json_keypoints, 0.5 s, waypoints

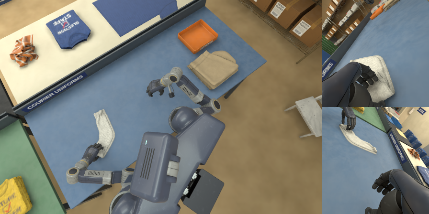R 332 -346 973, 0 0 -100, 79 61 0, 44, tips 15 17 124, 21 76 125, 4 76 125, -13 77 122, -28 79 109. L 453 160 820, 6 -17 -98, -22 96 -18, 46, tips 15 -17 124, 21 -79 125, 4 -78 125, -12 -77 122, -28 -79 109. Base. Camera 44 10 2016, 19 -27 -94, -83 -55 -1
{"right": {"points": [332.6, -346.4, 1093.1, 306.9, -365.4, 973.1, 357.6, -326.7, 973.1], "thumb": [15.2, 17.3, 124.5], "index": [21.2, 75.9, 125.3], "middle": [4.1, 76.3, 125.4], "ring": [-12.5, 76.9, 122.1], "little": [-27.7, 78.6, 108.9]}, "left": {"points": [446.4, 180.3, 938.3, 445.9, 191.6, 814.3, 460.4, 127.9, 826.2], "thumb": [14.9, -16.9, 124.2], "index": [21.1, -78.6, 125.2], "middle": [3.7, -78.1, 125.2], "ring": [-12.4, -76.8, 121.6], "little": [-27.6, -78.7, 109.3]}, "base": [0.0, 0.0, 0.000]}

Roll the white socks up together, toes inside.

{"right": {"points": [332.7, -346.6, 1093.0, 307.0, -365.7, 973.0, 357.9, -326.8, 973.0], "thumb": [15.3, 17.1, 124.5], "middle": [4.1, 76.2, 125.4], "ring": [-12.5, 77.1, 122.1], "little": [-27.6, 78.5, 108.9]}, "left": {"points": [443.3, 195.1, 935.4, 450.8, 171.9, 817.4, 455.4, 151.9, 823.6], "thumb": [16.8, -47.0, 117.3], "index": [20.1, -60.8, 122.4], "middle": [3.7, -66.3, 123.4], "ring": [-12.4, -67.5, 121.6], "little": [-27.7, -70.1, 109.5]}, "base": [0.1, 0.2, 0.000]}
